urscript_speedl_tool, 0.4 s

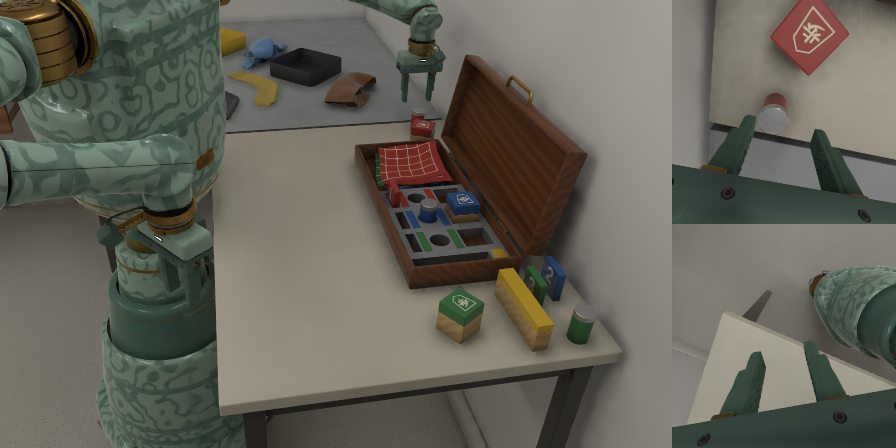R -217 592 697, 0 100 1, -75 -1 66, 40. L 224 635 1548, 0 100 0, -98 0 -18, 56. Base. Camera 1537, 1 56 83, 100 -1 0

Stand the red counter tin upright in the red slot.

speedl(in_tool([0.000, 0.000, 0.000, 0.00, 0.00, 0.00]), a=5) # right
rq_move(163) # right
speedl(in_tool([-0.015, -0.023, 0.011, 0.00, 0.00, 0.00]), a=5) # left
rq_move(126) # left
set_base([0.000, 0.000, 0.000])
